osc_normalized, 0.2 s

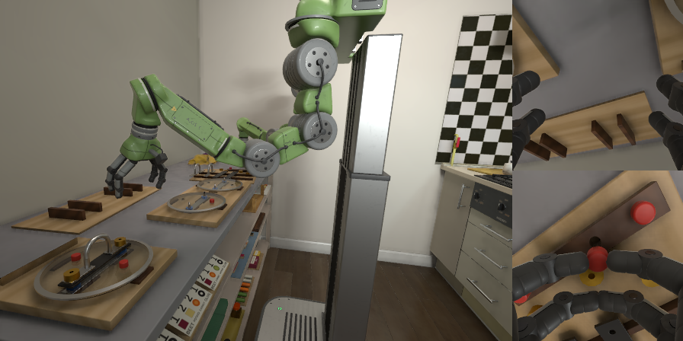R 444 -512 38, 0 0 -100, -89 46 0, 11, tips 18 -13 130, 18 14 130, -18 6 131, -18 -5 131. L 518 335 151, 32 -13 -94, 39 92 0, 96, tips 18 56 146, 18 -56 146, -18 -55 147, -18 56 147. Base. Camera 71 898 344, 20 -96 -22, -98 -21 3

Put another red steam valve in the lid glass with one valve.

[0.027, 0.212, 0.084, 0.000, -0.001, -0.028, 1.00, 0.000, 0.000, 0.000, 0.000, 0.000, 0.000, 0.000, 0.000, 0.000, 0.000, 0.000, 0.000, 0.000, 0.000, 0.000, 0.000, 0.000, 0.000, -0.52, 0.000, 0.000, 0.000, 0.000, 0.000, 0.000, 0.000, 0.000, 0.000, 0.000, 0.000, 0.000, 0.000, 0.000, 0.000]
